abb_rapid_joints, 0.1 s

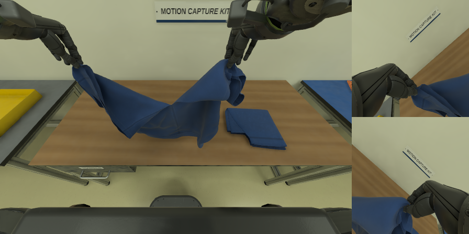R joints 154 47 -113 128 -87 75 -102, 423 -136 1293, 17 0 -98, 98 0 17, 0, tips 13 33 105, 17 45 106, 3 42 106, -10 38 102, -23 40 91. L joints 154 70 -113 128 90 -81 56, 424 255 1293, 18 -1 -98, -98 0 -18, 0, tips 13 -33 106, 18 -44 106, 4 -44 106, -10 -38 102, -24 -40 92. Torso joints 776. Base. Head 0 52. Camera 128 1 1440, 62 0 -78, 0 -100 0
T_ROB_R: MoveAbsJ [154.0,47.4,-112.8,127.6,-87.1,75.2,-102.4], vmax, fine, tool0;
T_ROB_R: g_MoveTo 0.0;
T_ROB_R: Set_thumb [13.2,32.6,104.7];
T_ROB_R: Set_index [17.1,44.8,106.0];
T_ROB_R: Set_middle [3.2,41.9,106.2];
T_ROB_R: Set_ring [-10.1,38.4,102.0];
T_ROB_R: Set_little [-22.8,39.7,91.3];
T_ROB_L: MoveAbsJ [154.0,70.4,-112.9,127.7,90.1,-80.9,56.5], vmax, fine, tool0;
T_ROB_L: g_MoveTo 0.0;
T_ROB_L: Set_thumb [12.7,-33.1,105.7];
T_ROB_L: Set_index [18.0,-44.0,106.1];
T_ROB_L: Set_middle [3.6,-44.3,106.2];
T_ROB_L: Set_ring [-10.3,-38.0,102.1];
T_ROB_L: Set_little [-23.6,-39.9,91.6];
Set_torso [776.2];
Set_base [0.0,0.0,0.0];
Set_head [0.0,51.6];

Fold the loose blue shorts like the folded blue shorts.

T_ROB_R: MoveAbsJ [154.2,47.6,-112.7,127.8,-86.9,75.3,-102.4], vmax, fine, tool0;
T_ROB_R: Set_thumb [16.7,65.2,86.6];
T_ROB_R: Set_index [16.2,25.3,96.5];
T_ROB_R: Set_middle [4.4,30.4,99.5];
T_ROB_R: Set_little [-22.7,39.6,91.3];
T_ROB_L: MoveAbsJ [154.2,70.3,-112.7,127.9,90.4,-81.1,56.7], vmax, fine, tool0;
T_ROB_L: g_MoveTo 0.5;
T_ROB_L: Set_thumb [17.6,-69.7,85.8];
T_ROB_L: Set_index [15.5,-22.2,95.9];
T_ROB_L: Set_middle [4.1,-33.9,100.7];
T_ROB_L: Set_ring [-10.3,-38.6,102.5];
T_ROB_L: Set_little [-23.4,-40.6,91.6];
Set_head [-0.1,51.6];
